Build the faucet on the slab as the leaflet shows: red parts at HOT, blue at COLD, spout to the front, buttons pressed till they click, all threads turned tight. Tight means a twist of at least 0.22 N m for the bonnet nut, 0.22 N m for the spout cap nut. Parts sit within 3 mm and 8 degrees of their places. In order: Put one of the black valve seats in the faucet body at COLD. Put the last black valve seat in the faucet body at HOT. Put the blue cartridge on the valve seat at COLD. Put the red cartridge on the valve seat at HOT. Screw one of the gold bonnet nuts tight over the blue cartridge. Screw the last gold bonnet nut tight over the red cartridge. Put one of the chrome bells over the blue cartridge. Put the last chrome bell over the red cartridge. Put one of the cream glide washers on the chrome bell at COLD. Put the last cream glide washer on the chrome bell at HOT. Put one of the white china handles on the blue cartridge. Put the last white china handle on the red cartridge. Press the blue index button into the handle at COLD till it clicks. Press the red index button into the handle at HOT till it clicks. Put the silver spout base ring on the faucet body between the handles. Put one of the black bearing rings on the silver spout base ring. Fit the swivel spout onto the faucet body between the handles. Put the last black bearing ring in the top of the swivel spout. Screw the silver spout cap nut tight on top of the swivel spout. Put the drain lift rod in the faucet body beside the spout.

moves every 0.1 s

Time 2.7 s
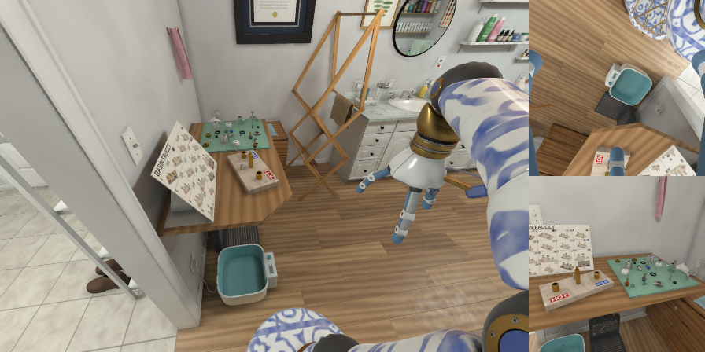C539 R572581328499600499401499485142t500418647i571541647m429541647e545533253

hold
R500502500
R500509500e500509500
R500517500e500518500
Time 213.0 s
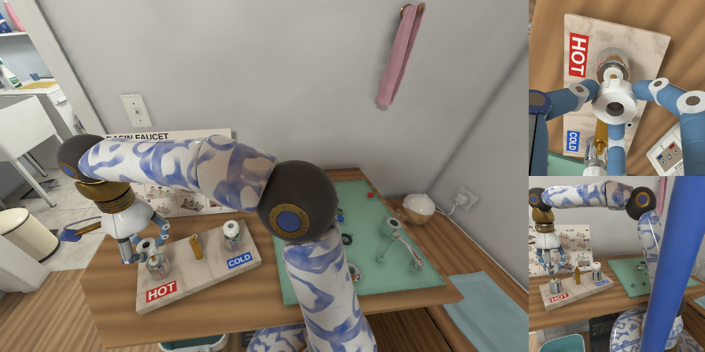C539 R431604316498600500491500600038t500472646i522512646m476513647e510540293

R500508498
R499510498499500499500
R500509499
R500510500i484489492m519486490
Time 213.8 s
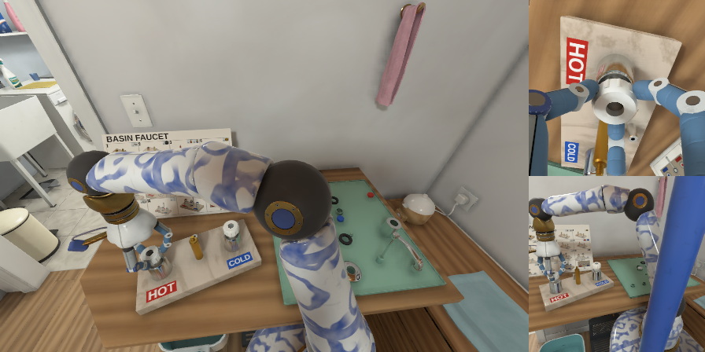C539 R431612315500600498491502600038t500472647i522512646m476513647e509541295

hold
hold
hold
R500500500500500499500t500509497i491494497m510493496
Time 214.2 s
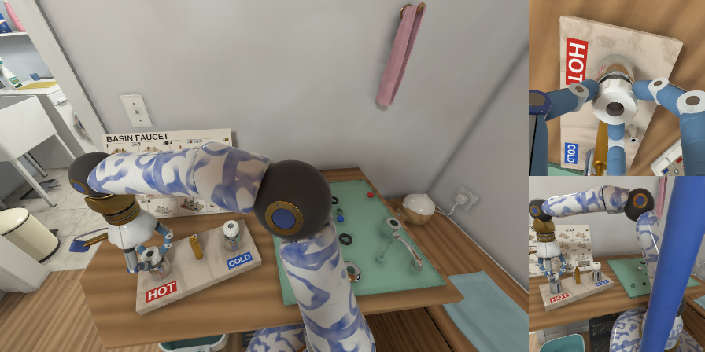C539 R431612315500600498491502600038t500472647i522512646m476513647e509541295

Rt500501500i499500500m501500500
Rt500499500i501500500m499500500
Rt500498500i501501500m499500500
Rt500498500i502501500m498501500
R500500500t500498500i502501500
Rt500496500i505503500m496503500
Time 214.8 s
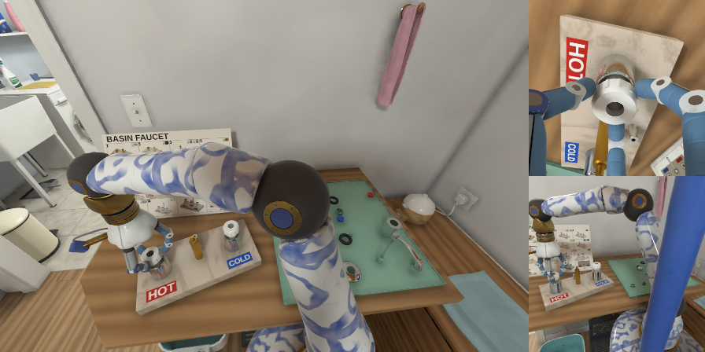C539 R431612315501600498491502600044t500469647i525514647m473515647e509541295

Rt500497500
hold
hold
Ri501501500
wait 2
Rt500498501i502501501m498501501
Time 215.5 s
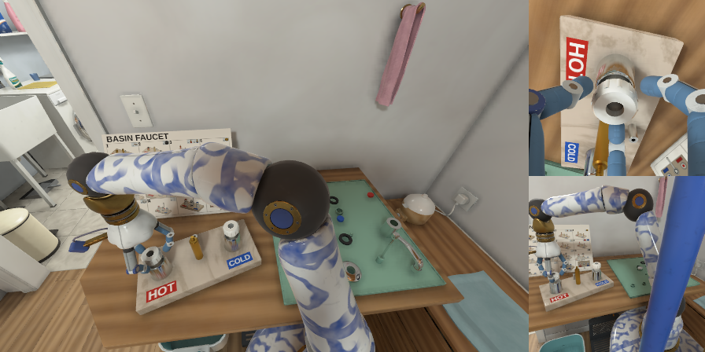C539 R431612315501600498491502600053t500466647i529517647m470517647e509541295

Rt500486503i512507503m488507503
Rt500471504i527516504m474515503
Rt500458499i535520500m465520499
Rt500469497i530518496m470517496
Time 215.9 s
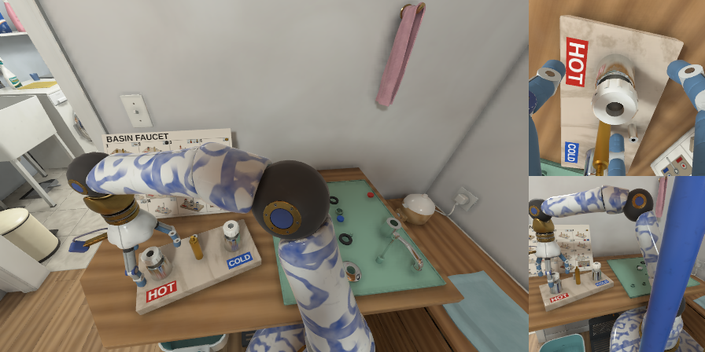C539 R431612315501600498491502600107t500438651i553531651m447530651e509541295

Rt500480496
Rt500491497i508505497
Rm497502499
Rt500499500
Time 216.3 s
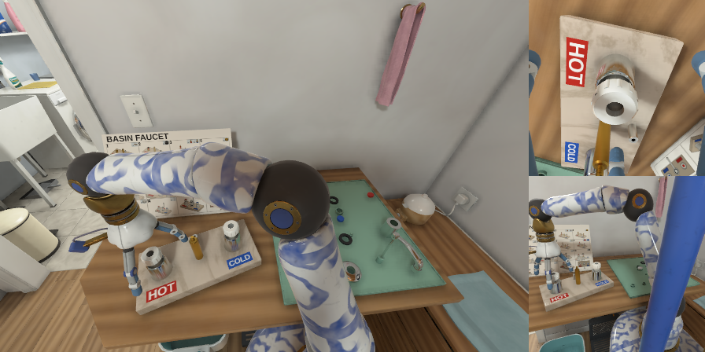C539 R431612315501600498491502600142t500417646i570541646m429541646e509541295

hold
R500497500t500510500i495497500m506497500
R500492500t500513500i490494500m511494500
R501486500i490494500m510494500
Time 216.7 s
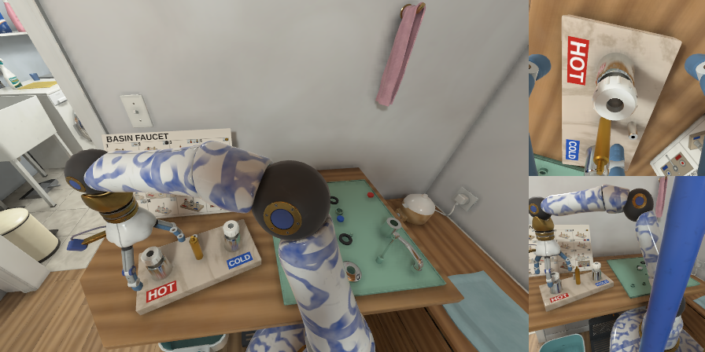C539 R431610315501600498491502600130t500428647i563537647m437536647e509541295

R502479500t500508500i490494500m510494500
R507476502500501500500t500506500i490494500m510494500
R514477505t500505500i490494500m510494500
R523482509500502500500t500505500i490494500m510494500
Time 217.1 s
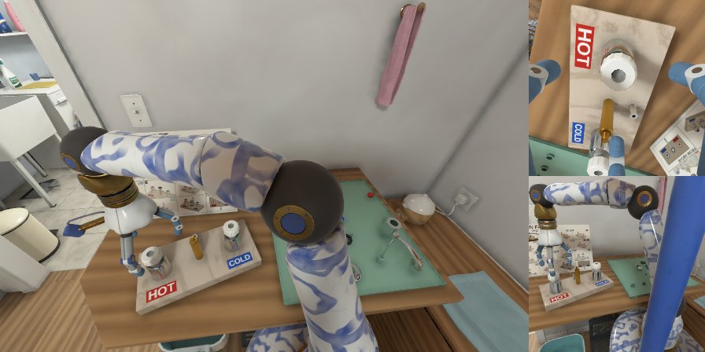C539 R435600317500600498492502600107t500435647i551530647m449530647e512539292

R532487511500502500500t500507500i490494500m510494500
R539492513500502499500t500508500i490494500m510494500
R541496514500502499500t500508499i490494498m510494498
R541500514500503499500t500509500i490494494m510494494
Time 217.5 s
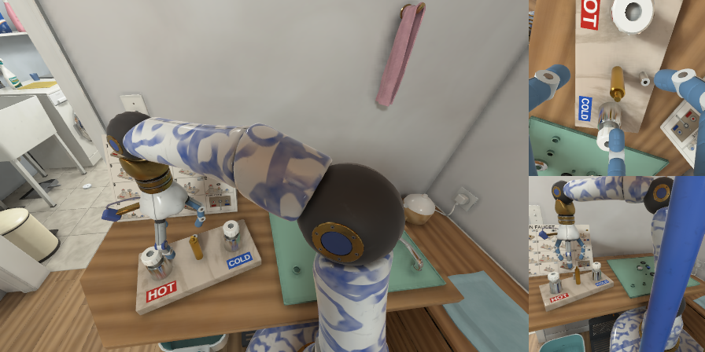C539 R449597322500600499495501600085t500444647i541524646m459523646e521535284

R542502514500503499500t500509500i490494490m510494490
R542503514500503499500t500509500i489493488m511494488
R542504514500503499500t500510496i490494492m510494492
R541505514500503499500t500512491i490495495m510495495
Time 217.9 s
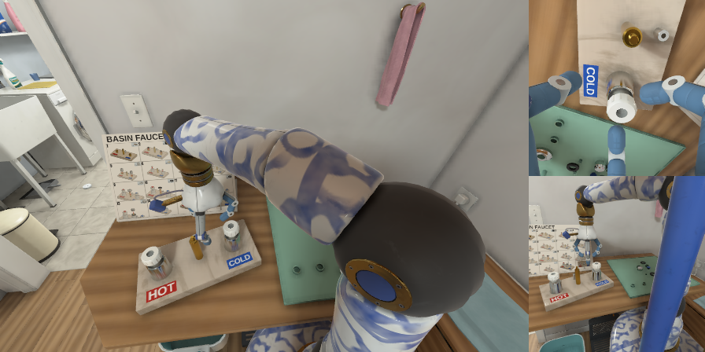C539 R469599329500600499500501600053t500457645i526515634m474515634e527532274

R541505514500503499500t500512488i493496498m505498498
R541505514500503499500t500512490i496498499m504498499
R540504513500503499500t500510494i498499500
R540504514501503499500t500507497
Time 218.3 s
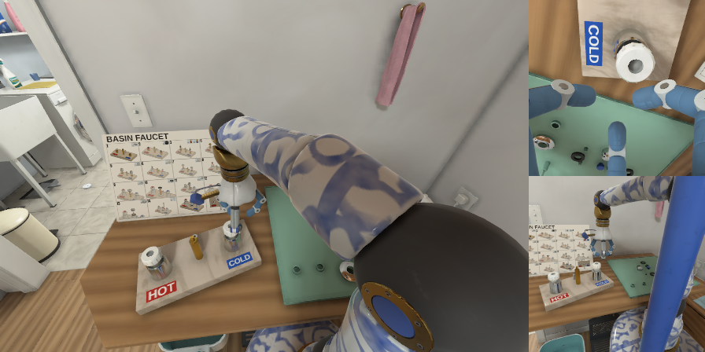C539 R484601334500600499504501600037t500471633i521512632m479513632e530531268

R541505514501504499500t500505499m501499500
R541505513500504499500t500494503i497498499m502498499
R541504514500503500500t500499500i493496496m507496497
R541504514500503500500t500503499i501500500m500500501
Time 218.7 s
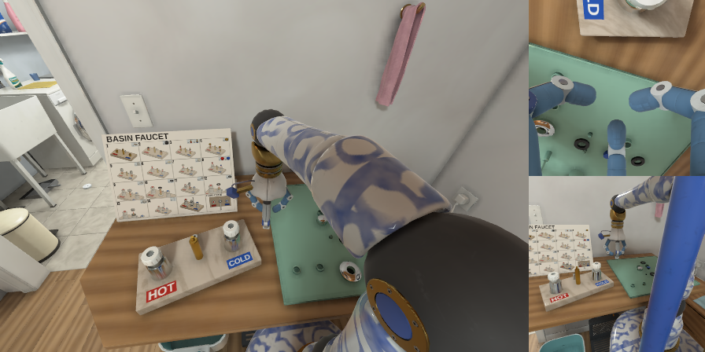C539 R502603341499600499509501600032t500471634i518510632m481511631e531531265

R541504514500503499500i502501501
R541505514500504499500m497502502
R541505514500504499500
R541505514501503499500
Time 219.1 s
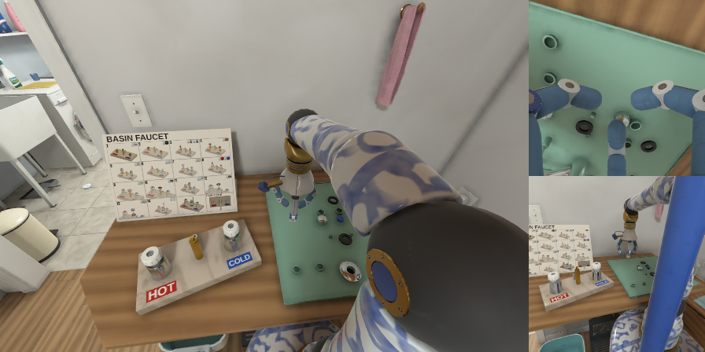C539 R522606348499600499515501599031t500476632i520511632m480512633e532531268

R540505514501503499500
R540505513500503499500
R541505514500503499500
R541506514500503499500
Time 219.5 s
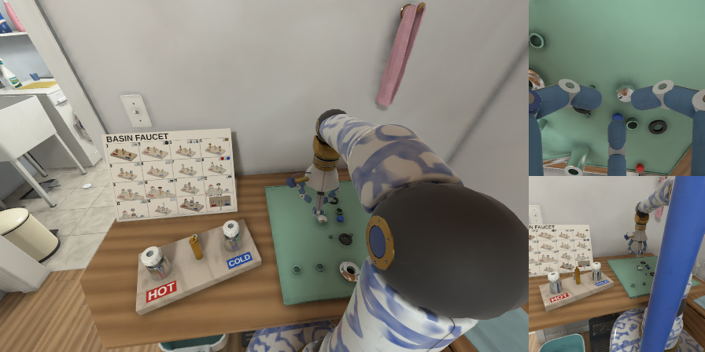C539 R540608354499600499519501598031t500476632i520511632m480512633e535532273

R541507514501503499500
R540509513501503500500
R539511513
R536515512500502499500
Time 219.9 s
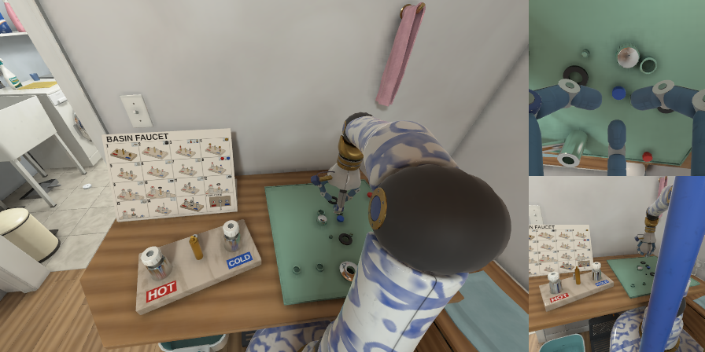C539 R554612360499600500522501598031t500476632i520511632m480512633e539533282

R531518511500502499500
R523520508501502499500
R515520505e510503509
R507517502
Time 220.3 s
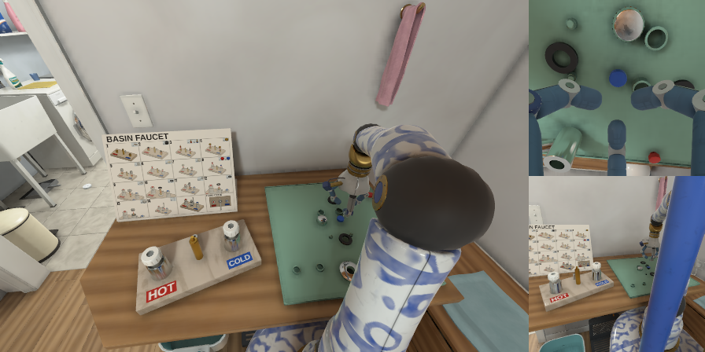C539 R565621364499600500525500597031t500476632i520511632m480512633e543535288

R503512501500501500500
R500507500
R500503500
hold
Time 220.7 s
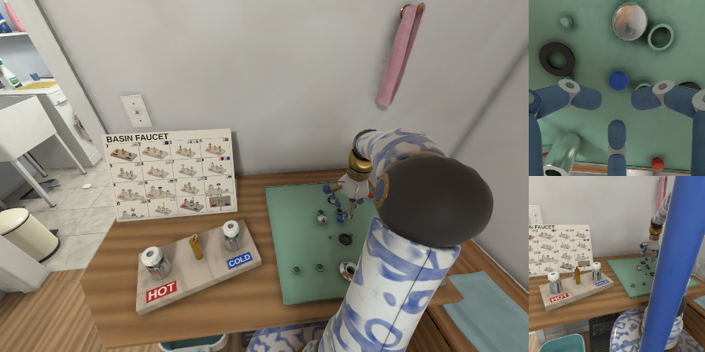C539 R566624364499600500526501597031t500476632i520511632m480512633e544535289

R499500500
hold
R499504500
R499512501
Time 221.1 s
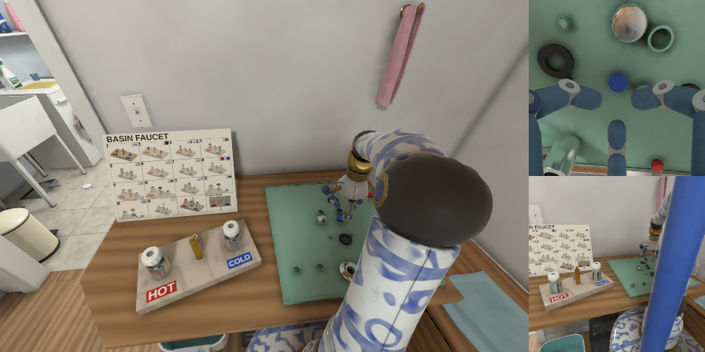C539 R565625364499600500526500597031t500476632i520511632m480512633e544535289

R499519501
R499522501
R499520501
R499514500
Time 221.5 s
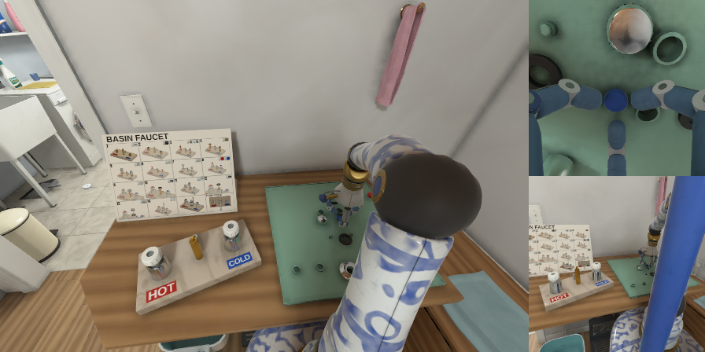C539 R565633364499600500526501597031t500476632i520511632m480512633e545537293

R500507500
R500503500
hold
hold
Rt500505501i496498501m505497500
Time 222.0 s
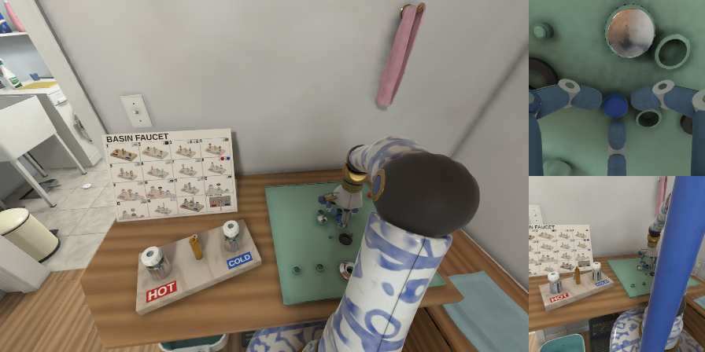C539 R565635364499600500526500597031t500476632i520511632m480512633e546537293

Ri496498501
Rt500505500i496497500
Rt500504500i495497500m505497500
Rt500504500i495497500m505497500
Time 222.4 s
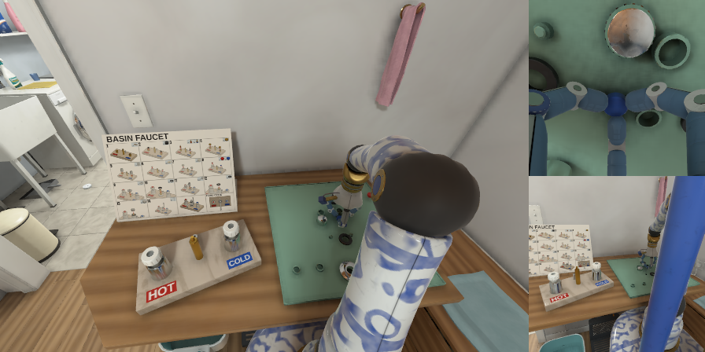C539 R565635364499600500526500597020t500482633i515509633m485509633e546537293

Rt500501500i495497500m501500500
Rt500498499i497499499m500500499
Rt500502498i496498497m504497497
Rt500504498i495497496m506496496
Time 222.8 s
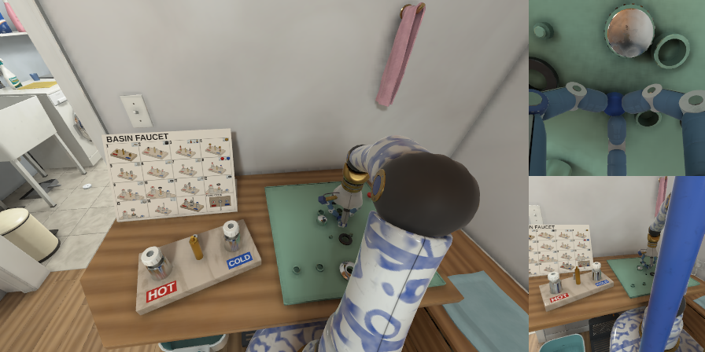C539 R565635364499600500526500597017t500482633i512507633m485508633e546537293

hold
Rt500505498i495497496m507496496
Rt500505497m508495495
Rt500506497i493496495
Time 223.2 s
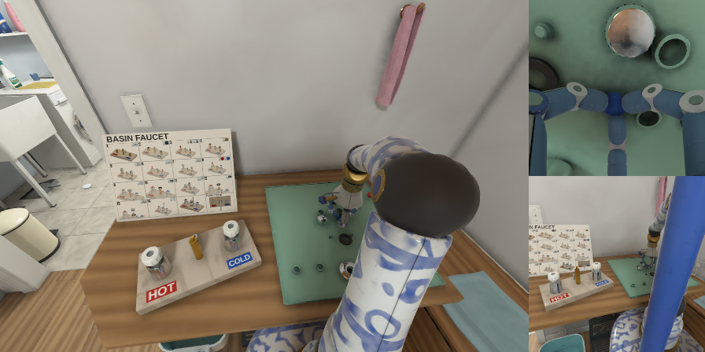C539 R565635364499600500526500597017t500482633i512507633m486509633e546537293

Rt500505497i494497496
Rm507495496
R500496500t500506497i493497495m508495495
R498488499i493496495
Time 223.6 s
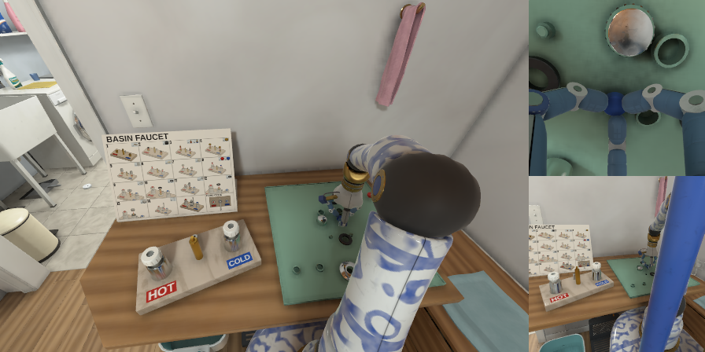C539 R565635364499600500526500597017t500482633i512507633m486509633e546537293

R489480496t500504498i495497497m507495496
R475474493t500504497
R462473489
R452475486t500505497
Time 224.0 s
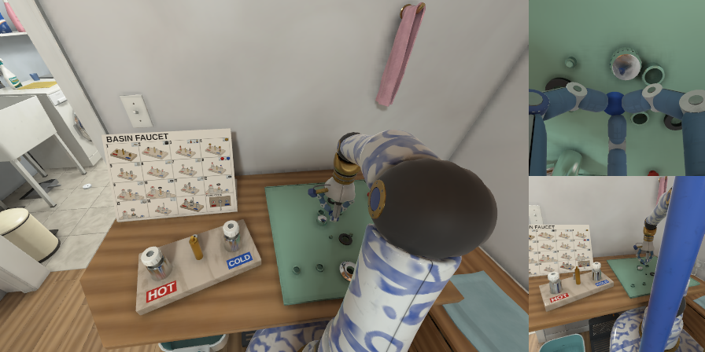C539 R555625361500600500526500597017t500482633i513507633m486509634e541534286

R447478485i494497496m507495495
R446481484t500506496i493497495m508495494
R445483484m509494494
R444483484
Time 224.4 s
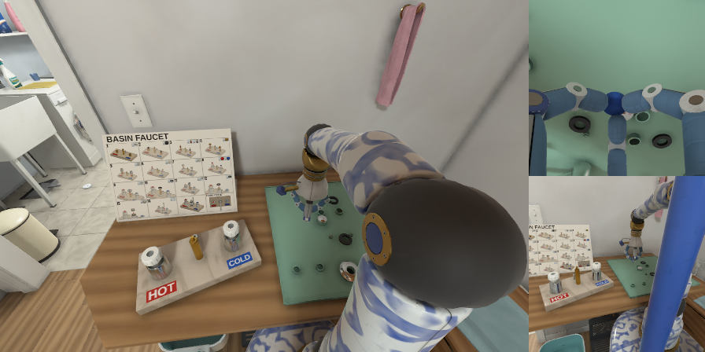C539 R529615353500600500526500597017t500482633i513507633m486509634e535532275

R445484484499500502500
R445484484
R444484484
R444484484
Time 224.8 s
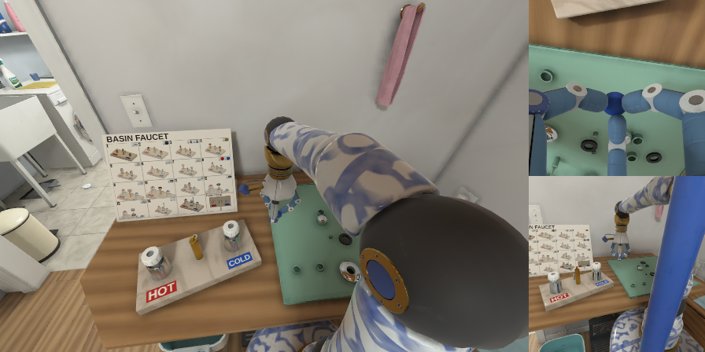C539 R506608346500600500526500597017t500482633i513507633m486509634e532531270

R444484484
R445485484
R449488486
R455492487
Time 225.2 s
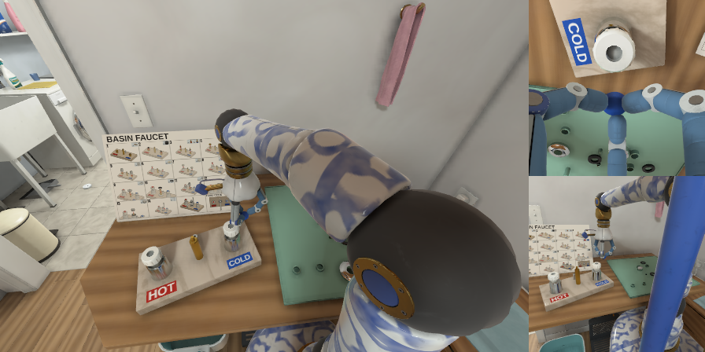C539 R484602339500600499525501597017t500482633i513507633m486509634e530532271

R468498491
R482505495
R492507498i494498497m508494494
Rt500505497i495498498m507495495
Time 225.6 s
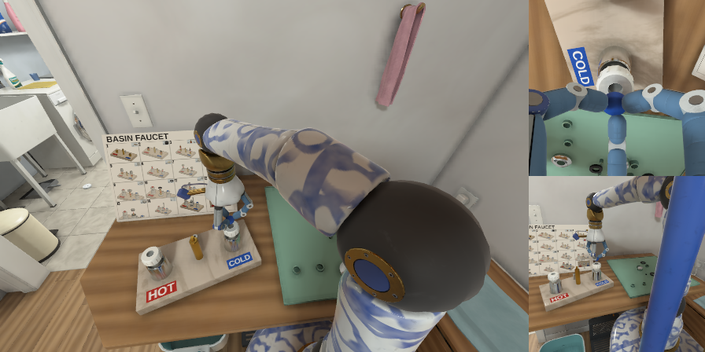C539 R477604336500600499525501597017t500482633i512507633m486509634e528532274

R500500500500500501500
hold
Ri495498497
R500502500
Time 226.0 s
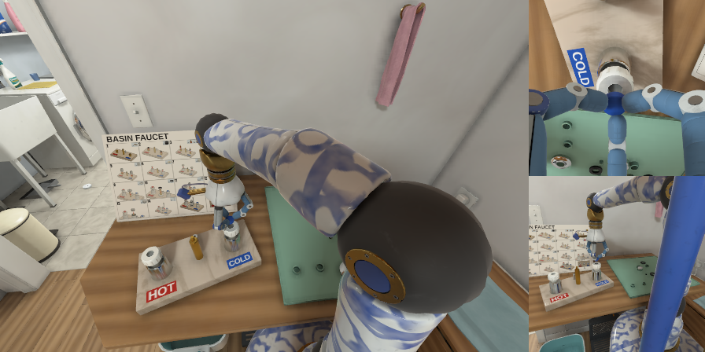C539 R477604337499600499525501597017t500482633i512507633m486509634e529532274

R500506500i495498496m507495494
R501508501
R501508501
R500509500
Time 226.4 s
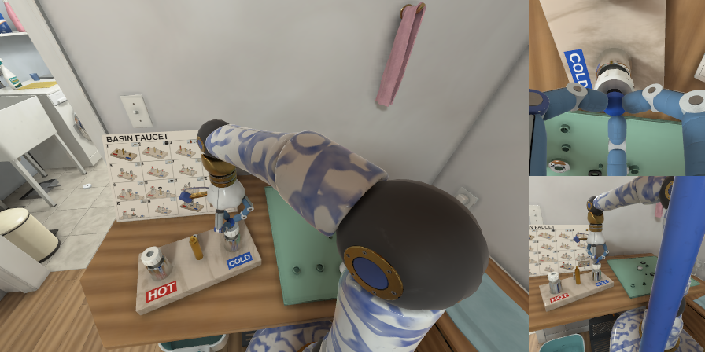C539 R477607337499600499526501597017t500482633i513507633m486509633e528532275

R500509500
R500508500
R500507500
R500506500t500506497i494498497m508494495
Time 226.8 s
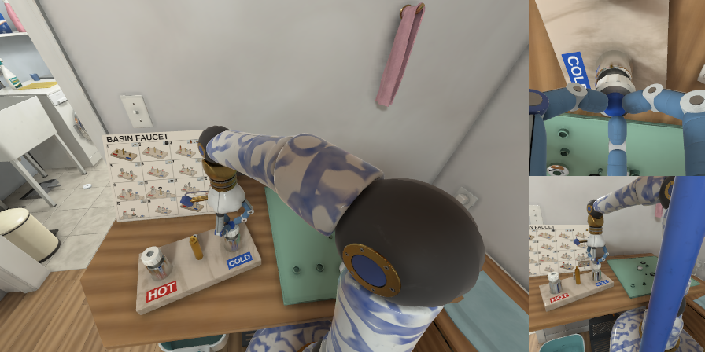C539 R477610337499600499526501597017t500482632i513507632m486509632e528532275

Rt500506497i493497497m509493495
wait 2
R500503501m509493494
R500500500t500505498i495498498m507495496
Rt500502499i498499499m502498499
Rt500499500i501500500m500501500
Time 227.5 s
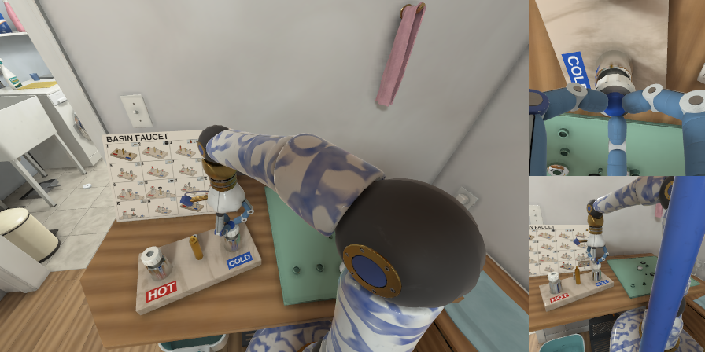C539 R477609337499600499526501597017t500482633i513507633m486509633e528532275

Rt500498500i501501500m499501500
Rt500497500i502501500m498501500
Rt500497500i503502500m497502500
Rt500497500i504502500m496502500
Rt500499500i505503500
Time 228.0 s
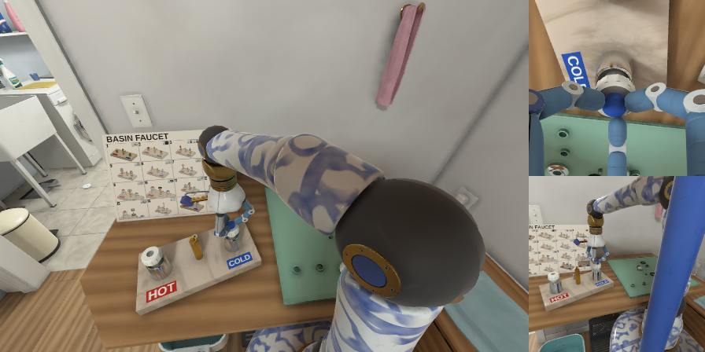C539 R477610337499600499526501597024t500479632i515509633m483511633e528532275

hold
Rm499500500
hold
hold
hold
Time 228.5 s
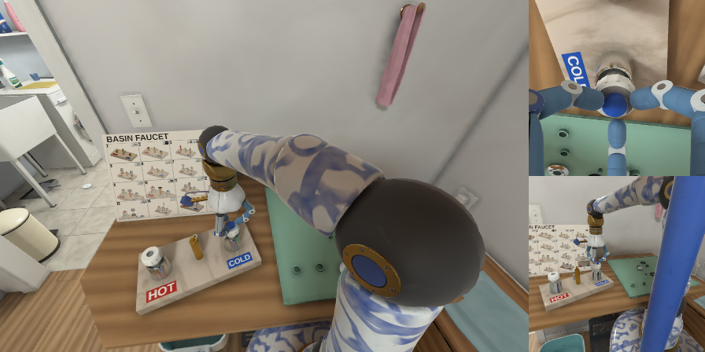C539 R477610337499600499526501597028t500478632i519511633m481511633e528532275

R504494502
R511489505500499500500t500498500i501501500m499501500
R525491511500497500500
R539496517500496500500
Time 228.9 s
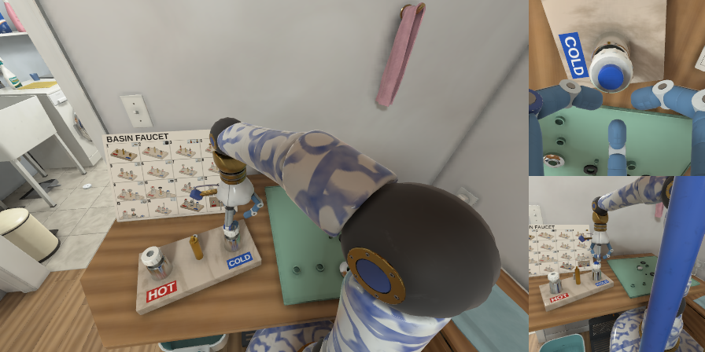C539 R482607339499600499523501597030t500477632i520511633m481512633e529532274

R549501521500495500500m499500500
R554504523500494499500
R555506524500493499500
R555507524500492499500
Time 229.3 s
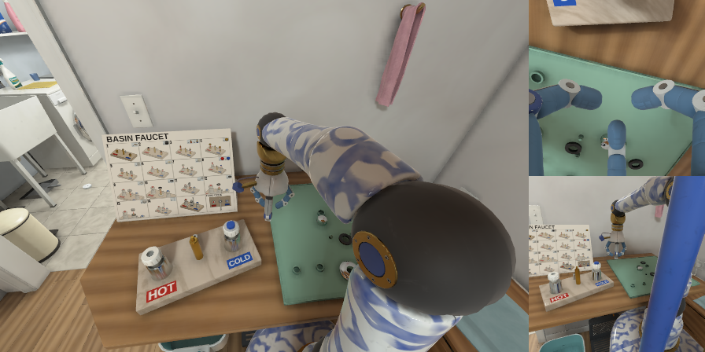C539 R507608351498600499513502599031t500476632i520512633m480512633e532532274

R555507524500492499500
R555507524500492499500
R556507524501492499500
R555507524501491499500
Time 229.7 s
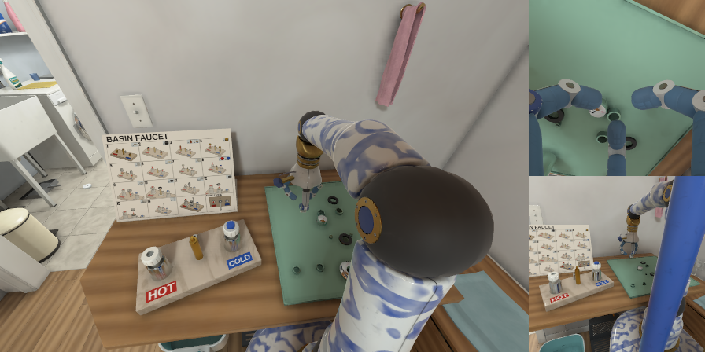C539 R528611360498600499503501600031t500476632i520512633m480512633e535533281

R555507524500491499500
R555508524500491499500
R554508524501492499500e521510525
R555507524501492499500
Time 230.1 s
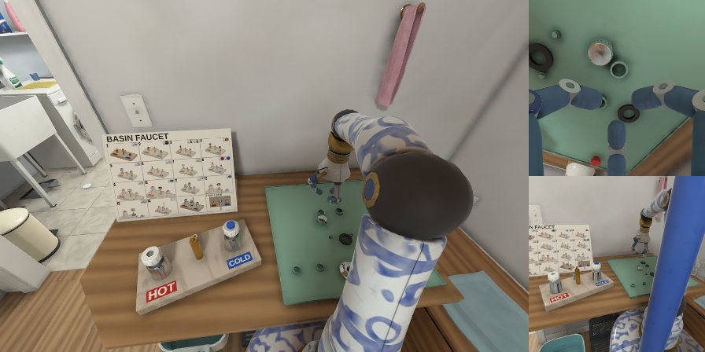C539 R554614372498600499488501599031t500476632i520512633m480512633e542536292

R556507525501491499500
R554507525501491499500
R554507524501492500500
R555508524500493500500
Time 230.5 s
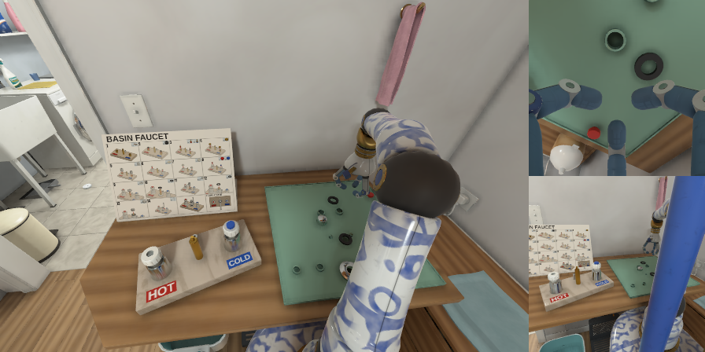C539 R578617383497600499475500597031t500476632i520512633m480512633e553543304

R554509524501494499500
R552510524501494499500
R546510521501495499500
R537511518501496499500
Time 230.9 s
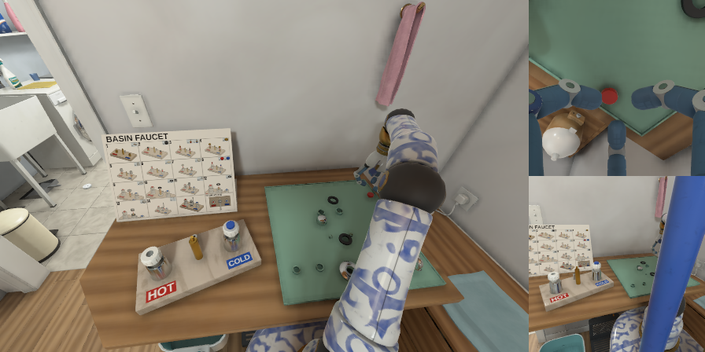C539 R599622392497600499467500594031t500476632i520512633m480512633e565557317

R523511512
R511512507501499499500
R503507502
hold
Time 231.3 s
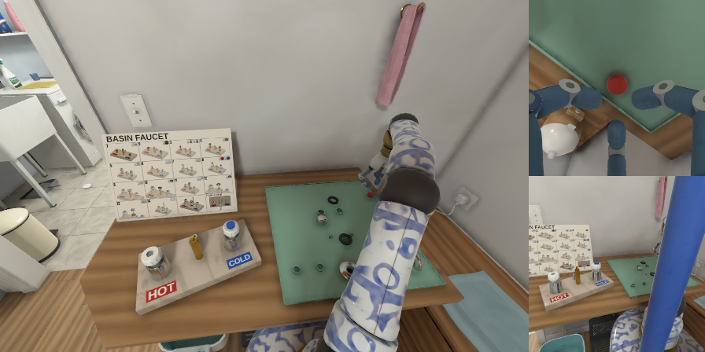C539 R604626395498600500466500594031t500476632i520512633m480512633e569564321

hold
hold
hold
R499506500500494500500
R499513500499489500500
